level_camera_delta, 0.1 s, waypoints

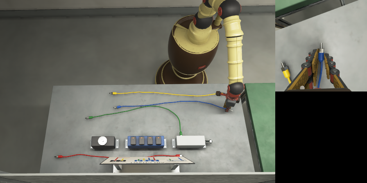R 548 1503 563, 12 99 -7, -30 -3 -95, 15. Base. Camera 1546, -2 91 42, 100 2 0

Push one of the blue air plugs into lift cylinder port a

R478480487484514500485 B500500500
